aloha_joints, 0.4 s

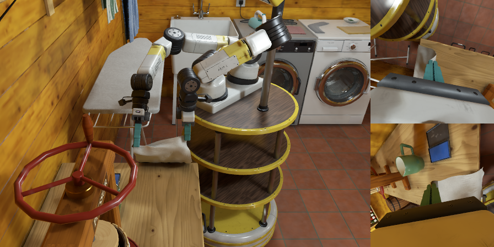R joints -48 86 67 76 -67 40 -110, 87 592 173, -37 47 -80, 59 -55 -59, 2. L joints 8 -55 -84 134 -59 64 -12, -67 450 217, 7 -7 -100, -71 70 -10, 2. Camera -846 1279 986, 59 -61 -53, -72 -70 1
[0.136, -0.953, -1.461, 2.341, -1.029, 1.109, -0.212, 0.02, -0.832, 1.502, 1.161, 1.330, -1.175, 0.701, -1.923, 0.02]

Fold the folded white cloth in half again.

[0.123, -0.953, -1.489, 2.325, -1.069, 1.095, -0.210, 0.03, -0.851, 1.519, 1.150, 1.316, -1.193, 0.659, -1.907, 0.03]
